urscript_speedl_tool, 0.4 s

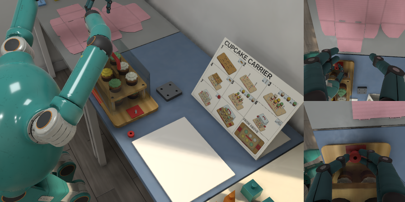R -268 981 1207, -2 100 0, 86 1 52, 20, tips 0 -18 145, 12 18 146, -12 19 146. L -268 842 1404, 0 100 0, 85 0 52, 74, tips 0 46 145, 12 -45 146, -12 -45 146. Base. Camera 1044, -1 73 69, 100 1 0

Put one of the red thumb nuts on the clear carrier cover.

speedl(in_tool([-0.002, 0.004, 0.021, 0.00, 0.00, 0.00]), a=5) # right
rq_move(245) # right
set_thumb([0.000, 0.000, 0.000]) # right
set_index([0.000, 0.000, 0.000]) # right
set_middle([0.000, 0.000, 0.000]) # right
speedl(in_tool([0.000, 0.000, 0.000, 0.00, 0.00, 0.00]), a=5) # left
rq_move(104) # left
set_thumb([0.000, 0.000, 0.000]) # left
set_index([0.000, 0.000, 0.000]) # left
set_middle([0.000, 0.000, 0.000]) # left
set_base([0.000, 0.000, 0.000])
